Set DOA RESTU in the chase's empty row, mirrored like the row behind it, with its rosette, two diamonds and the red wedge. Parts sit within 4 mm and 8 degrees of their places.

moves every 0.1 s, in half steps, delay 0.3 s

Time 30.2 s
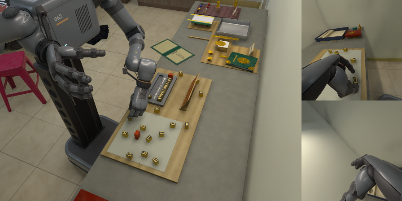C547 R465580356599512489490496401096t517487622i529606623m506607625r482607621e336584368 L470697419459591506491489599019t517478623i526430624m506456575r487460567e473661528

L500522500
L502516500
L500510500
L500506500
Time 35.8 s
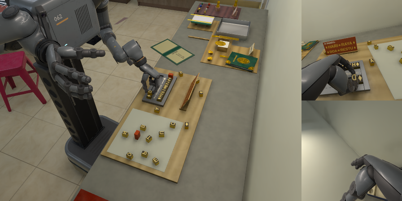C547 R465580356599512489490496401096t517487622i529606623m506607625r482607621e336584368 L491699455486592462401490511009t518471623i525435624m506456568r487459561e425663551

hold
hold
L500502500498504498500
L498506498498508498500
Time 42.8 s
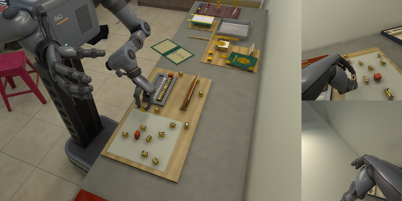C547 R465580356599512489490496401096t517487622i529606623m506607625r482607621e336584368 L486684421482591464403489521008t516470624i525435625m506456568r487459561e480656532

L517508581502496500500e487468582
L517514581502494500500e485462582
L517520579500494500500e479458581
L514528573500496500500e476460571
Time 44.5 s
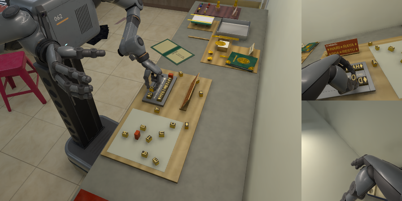C547 R465580356599512489490496401096t517487622i529606623m506607625r482607621e336584368 L493696459485592463401489513008t516470624i525435625m506456568r487459561e469640570

L500516500
L500512500
L500508500
L500508500
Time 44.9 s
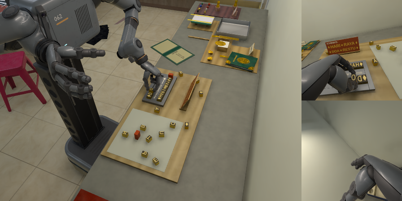C547 R465580356599512489490496401096t517487622i529606623m506607625r482607621e336584368 L493699459486591461401490511008t516470624i525435625m506456568r487459561e467642570

hold
hold
hold
L500504500502498500500t502494498r500500499
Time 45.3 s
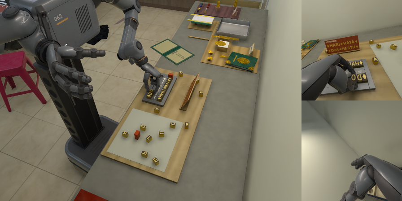C547 R465580356599512489490496401096t517487622i529606623m506607625r482607621e336584368 L493701459486591461401490511008t516470624i525435625m506456568r487459561e467643570

L500506498
L500504496
L500504496t502496500i500505499
Lt500499500i500502500
Lt499500500i500499500
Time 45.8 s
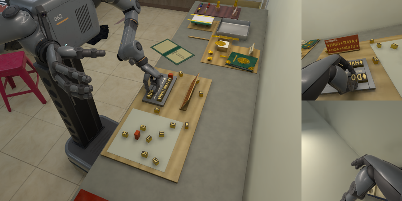C547 R465580356599512489490496401096t517487622i529606623m506607625r482607621e336584368 L493702459487592462401490510008t517470623i525435625m506456568r487459561e466644569

Lt500501500i500498500
Lt500501500i500497500
Lt500502500i500496500
Lt500503499i500495500
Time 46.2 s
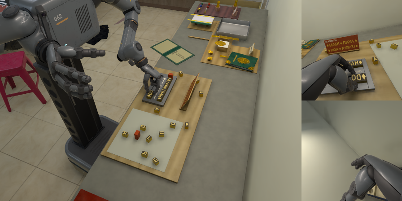C547 R465580356599512489490495401096t517487622i529606623m506607625r482607621e336584368 L493702458487592462401490510010t516472624i525435625m506456568r487459560e466644568

Li500495500
Li500495501
hold
L500500500i500496501
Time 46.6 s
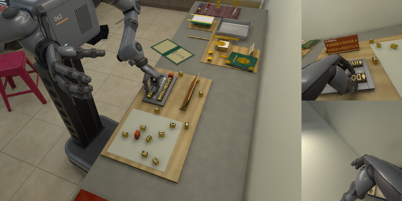C547 R465580356599512489490496401096t517487622i529606623m506607625r482607621e336584368 L493702458487592462401490510013t516474624i525433625m506456568r487459560e466644568

L500492500t500500501
L502484500i500497500
L503472492502500498500i500501500m500500502r500500502
L504464479504500498500t501503500i500500499m500500504r500501504e522504480
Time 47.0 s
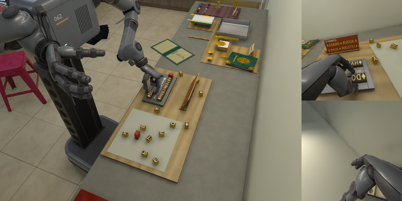C547 R465580356599512489490496401096t517487622i529606623m506607625r482607621e336584368 L493701458487592462401490510017t516475624i526428626m506456568r487459560e466644569

L511474457508502497500i500501500m500500505r500501505
L517486436512504497500m500500504
L519496417516504496500r500500502
L522500407517504494500r500500501
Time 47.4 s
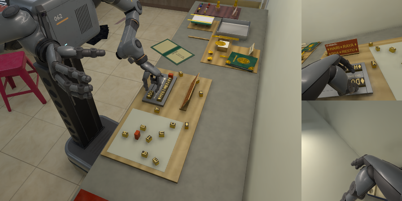C547 R465580356599512489490495401096t517487622i529606623m506607625r482607621e336584368 L494695454488593465401491510018t517477624i526429625m506456572r487460564e471646563

L519506417515504494500m500500501r500500501
L513510436512502497500e526512421
L508510463508502497500
L504508483
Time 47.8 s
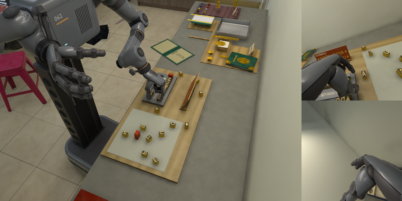C547 R465581356599513489490496401096t517487622i529606623m506607625r482607621e336584368 L499696434491597478401494512019t517478624i526429625m506456574r487460566e478654541

hold
hold
hold
hold
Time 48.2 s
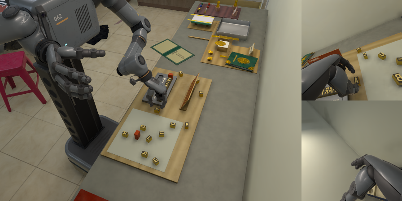C547 R465580356599512489490495401096t517487622i529606623m506607625r482607621e336584368 L500697430492598481401494513019t517478624i526429625m506456575r487460566e481655534

L500508500
L502518500500502500500
L500522500
L500520500
L500516500
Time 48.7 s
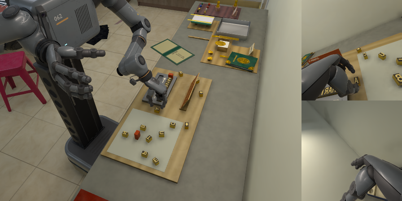C547 R465580356599512489490496401096t517487622i529606623m506607625r482607621e336584368 L500699430492598480401494513019t517478624i526429625m506456575r487460566e480655534

L500512500
L498508500
hold
L500500500
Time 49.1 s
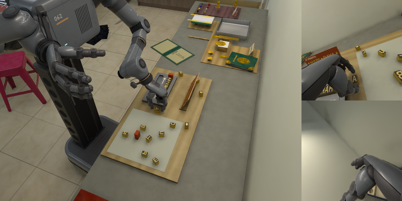C547 R465580356599512489490496401096t517487622i529606623m506607625r482607621e336584368 L500703430492598481401494514019t517478624i526429625m506456575r487460566e480655534

Lt500497500i500505500
Lt500494500i499507500
Li499507500
Lt500495500i499507500
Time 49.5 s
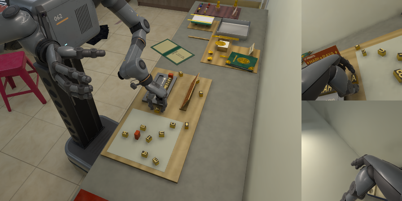C547 R465580356599512489490496401096t517487622i529606623m506607625r482607621e336584368 L500703430492598481401494514016t517477624i525432625m506456575r487460566e479656534

Lt500496500i499507500
Lt500498499i499505498
L500498500t501495498i500505497m500500497r500500498
L500490500r500500497
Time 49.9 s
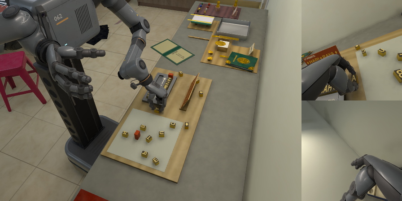C547 R465580356599512489490496401096t517487622i529606623m506607625r482607621e336584368 L500703430492598480401494514010t517473624i525437626m506456575r487460566e479656534

L500478500i500504499m500500497
L498460502m500500497r500500497
L497444508e514490502
L497444525
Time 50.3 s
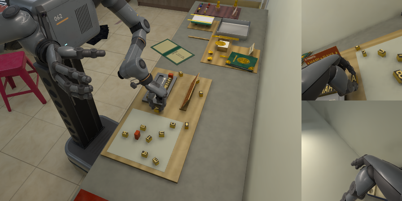C547 R465580356599512489490496401096t517487622i529606623m506607625r482607621e336584368 L500700430492598481401494514009t517473623i525437625m506456571r487460564e480655534

L495454543m500500498r500499498
L491472567
L487490586500498498500
L486506594e476466593
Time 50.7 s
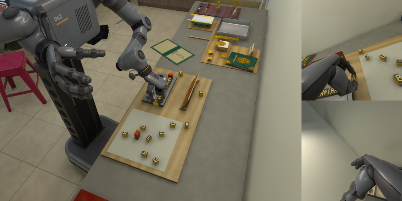C547 R465580356599512489490496401096t517487622i529606623m506607625r482607621e336584368 L499690435492598480401494514009t517473623i525437625m506456569r487459562e481653539

L486518592e474458593
L488526576e474460573
L492526555
L495520531
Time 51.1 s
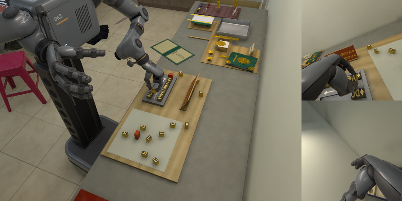C547 R465580356599512489490495401096t517487622i529606623m506607625r482607621e336584368 L496690455493598480401495513009t517473623i525437625m506456568r487459560e476646559

L497514512
L500506504502498500500
hold
hold
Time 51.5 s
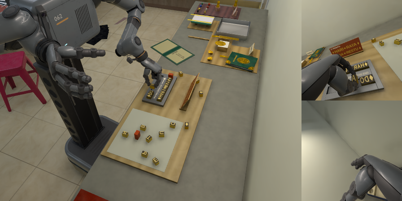C547 R465580356599512489490496401096t517487622i529606623m506607625r482607621e336584368 L495695463493598480401495513009t517473623i525437625m506456568r487459560e472642566

hold
L500506498500498500500
L498512496498496498500
L498516496
L500518498
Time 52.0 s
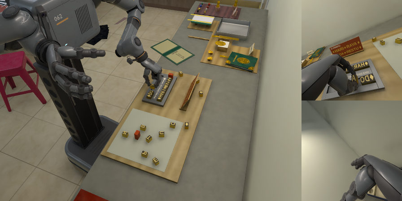C547 R465580356599512489490496401096t517487622i529606623m506607625r482607621e336584368 L495696463493598481401495511009t517473623i525437625m506456568r487459560e472643566

L500516500
L500510500
L500508500
L500508500
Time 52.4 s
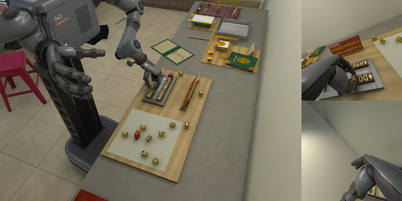C547 R465580356599512489490496401096t517487622i529606623m506607625r482607621e336584368 L495699462494598480401496510009t517473623i525437625m506456568r487459560e471644565

L500506500
hold
hold
hold
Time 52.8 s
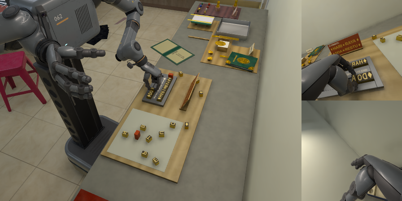C547 R465580356599512489490496401096t517487622i529606623m506607625r482607621e336584368 L495701462494598480401496510009t517473623i525437625m506456568r487459560e470645565

L500500500500500498500
L500504498498500496500
L498504498
L498502498t501497500i500504499
Lt500499500i500501500
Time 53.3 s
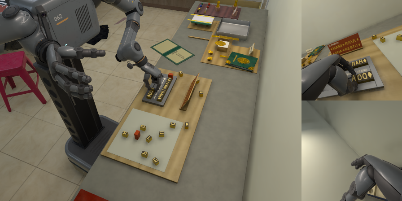C547 R465580356599512489490496401096t517487622i529606623m506607625r482607621e336584368 L495701462495598479401497510009t517473623i525437625m506456568r487459560e470645565

Lt500501500i500499500
Li500499500
Lt500502500i500498500
Lt500503500i500497500
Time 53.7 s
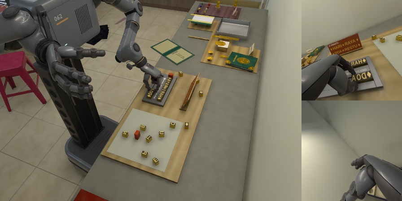C547 R465580356599512489490496401096t517487622i529606623m506607625r482607621e336584368 L495702462496598479401498510010t517473623i525437626m506456568r487459560e470645565

Lt500504500i500496500
Lt500504500i500496500
Lt500504500i500497500
Li500498500
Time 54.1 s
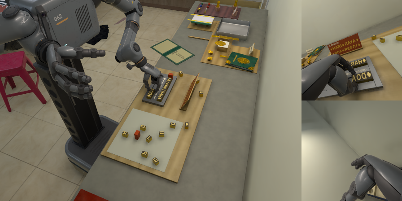C547 R465580356599512489490496401096t517487622i529606623m506607625r482607621e336584368 L495702462496598479401498510013t516475623i525434625m506456568r487459560e470645565

L500500500t500501500
L500490500t500499500
L504476500t500497500
L514456498500506500500i500499500m500500503r500501502e521478508
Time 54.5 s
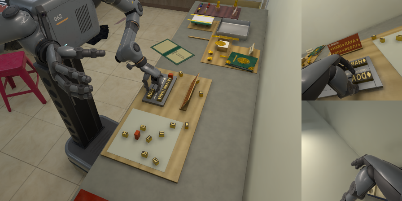C547 R465580356599512489490496401096t517487622i529606623m506607625r482607621e336584368 L495702462496598479401498510019t516479623i525431625m506456568r487459560e470645565

L528436497498514502500t500499500i500498499m500500505r500501504e534458514
L544428495496524502500t500501500m500500505r500501505e542440520
L560426494496532502500i500499500m500500504e547422523
L568424493496536504500r500500502
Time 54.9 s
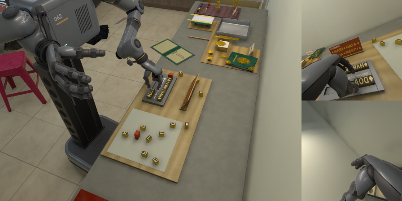C547 R465580356599512489490496401096t517487622i529606623m506607625r482607621e336584368 L498693462494597478401497515017t516477623i526430625m506456571r487460562e474640567

L569426490494536505500r500500501
L569442490494536505500r500500501
L570460492495538507500
L572480492497538506500
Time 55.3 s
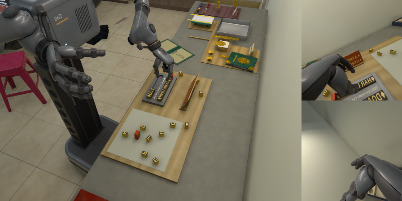C547 R465580356599512489490495401096t517487622i529606623m506607625r482607621e336584368 L512677460485596478408495540019t516478623i526429625m506457575r487460566e483622571

L572494492497536506500
L572500492497536506500
L572502492497536506500
L571502490499536506500
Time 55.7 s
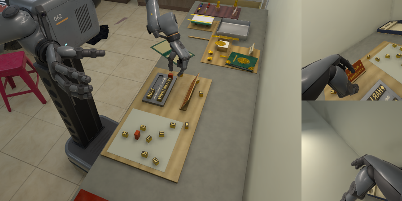C547 R465580356599512489490496401096t517487622i529606623m506607625r482607621e336584368 L529671458474595482426492567019t516478623i526429625m506456575r487460567e490611568

L569504490498536504500
L567514491499538506500
L567526491499538506500
L557544490498532504500
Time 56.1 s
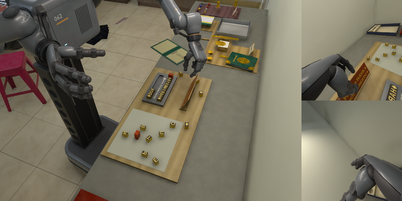C547 R465580356599512489490496401096t517487622i529606623m506607625r482607621e336584368 L545672456465593488447491584019t516478623i526429625m506456575r487460567e498613558

L546560493500524502500
L528568497500514502500
L512570501500506500500
L504566502
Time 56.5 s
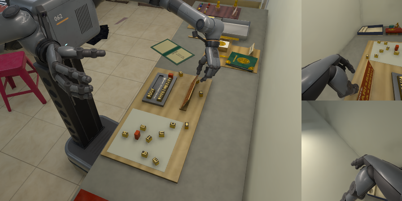C547 R465580356599513489490496401096t517487622i529606623m506607625r482607621e336584368 L556682454459591496468490594019t516478623i526429625m506456575r487460567e504621541

L502556502502500498500
L500538502
L500522500
L500510500500500500500
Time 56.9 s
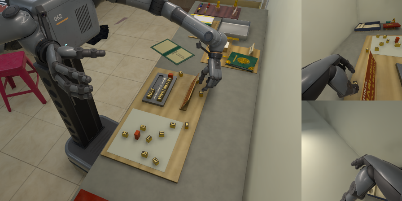C547 R465580356599512489490495401096t517487622i529606623m506607625r482607621e336584368 L557694454459591497469490595019t516478623i526429625m506456575r487460567e504627533

hold
hold
L502508502
L504518504502498500500
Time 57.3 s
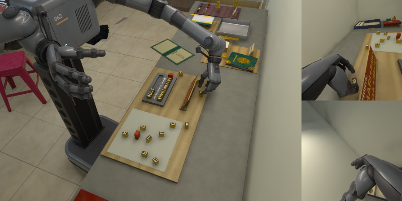C547 R465580356599512489490496401096t517487622i529606623m506607625r482607621e336584368 L557697455459591497470489595019t516478623i526429625m506456575r487460567e504628532

L502522502
L500520500
L500516500
L500512500
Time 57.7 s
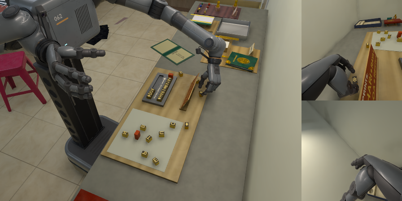C547 R465580356599512489490496401096t517487622i529606623m506607625r482607621e336584368 L557701455459591498469489594019t516478623i526429625m506456575r487460567e503629531

hold
L500502500
Lt501498500i500503500
Lt500496500i499505500
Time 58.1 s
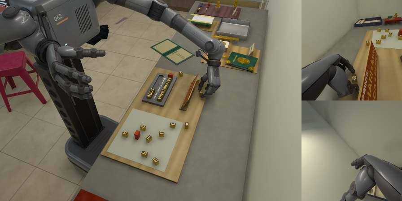C547 R465580356599512489490496401096t517487622i529606623m506607625r482607621e336584368 L557703455459591498469489594019t516478623i526429625m506456575r487460567e503630529

Li499505500
Lt500497501i500506500
Lt500497501i499506500
Lt500496500i499506500
Lt500499500i500502500
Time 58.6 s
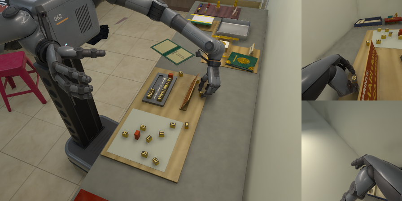C547 R465580356599512489490496401096t517487622i529606623m506607625r482607621e336584368 L557703455459591498469489594013t517475623i525434625m506456575r487460567e503630529

Lt501495498i500505498m500500499r500500499
L500498500t501494499m500500497r500500497
L500490500t501492498i500506498
L500478500t501493499m500500497r500500497
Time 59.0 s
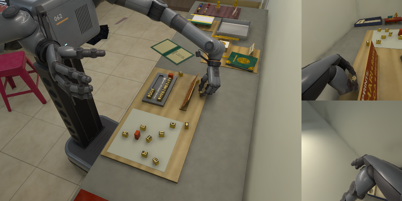C547 R465580356599512489490496401096t517487622i529606623m506607625r482607621e336584368 L557703455459591498469489594010t516474624i525438625m506456574r487460566e503630529

L500458500m500500497r500500497e508478519
L498440500m500500497
L496428500500498500500
L490426503500494502500r500499499
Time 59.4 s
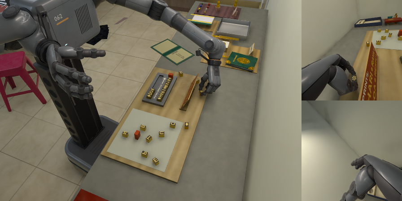C547 R465580356599512489490496401096t517487622i529606623m506607625r482607621e336584368 L557700455459591498469488594009t516472624i525438625m506456571r487460563e504628532

L477428507500488500500
L461432510500480500500
L445448514500472500500
L435466515500466500500e471458582
